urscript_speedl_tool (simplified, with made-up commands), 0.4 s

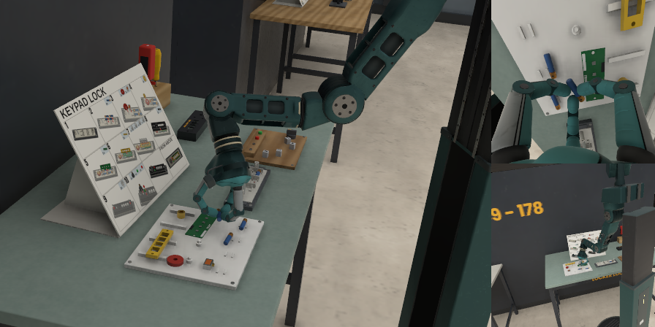R 8 703 1290, -7 100 -2, -57 -2 82, 11, tips 0 -13 135, 14 8 136, -11 6 135. Base. Camera 744, 4 40 91, 100 -9 0

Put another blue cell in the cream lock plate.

speedl(in_tool([-0.081, 0.088, -0.019, -0.44, 0.53, -1.23]), a=5)
rq_move(255)
set_thumb([0.000, 0.000, 0.000])
set_index([0.000, 0.000, 0.000])
set_middle([0.000, 0.000, 0.000])
set_base([0.000, 0.000, 0.000])
